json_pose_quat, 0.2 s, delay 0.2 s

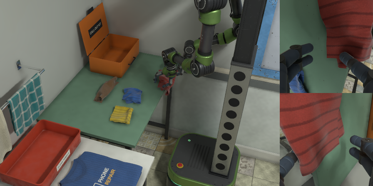R 348 -193 21, 72 0 -69, 69 0 72, 80, tips 0 -49 146, 12 49 147, -12 48 147. L 367 1 34, 50 0 -87, -87 -1 -50, 46, tips 0 32 146, 12 -31 147, -12 -31 147. Base. Camera -161 1843 1401, 27 -75 -60, -94 -35 1
{"right": {"position": [0.348, -0.193, 0.021], "rotation": [0.278, 0.650, 0.651, 0.277], "gripper": 0.080, "thumb": [0.000, -0.049, 0.146], "index": [0.012, 0.049, 0.147], "middle": [-0.012, 0.048, 0.147]}, "left": {"position": [0.367, 0.001, 0.034], "rotation": [0.182, -0.686, 0.681, -0.183], "gripper": 0.046, "thumb": [0.000, 0.032, 0.146], "index": [0.012, -0.031, 0.147], "middle": [-0.012, -0.031, 0.147]}, "base": [0.000, 0.000, 0.000]}

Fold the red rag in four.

{"right": {"position": [0.337, -0.193, 0.036], "gripper": 0.068, "thumb": [0.000, -0.043, 0.146], "index": [0.012, 0.042, 0.147], "middle": [-0.012, 0.042, 0.147]}, "left": {"position": [0.367, 0.001, 0.032], "rotation": [0.183, -0.685, 0.681, -0.183], "gripper": 0.050, "thumb": [0.000, 0.036, 0.146]}}
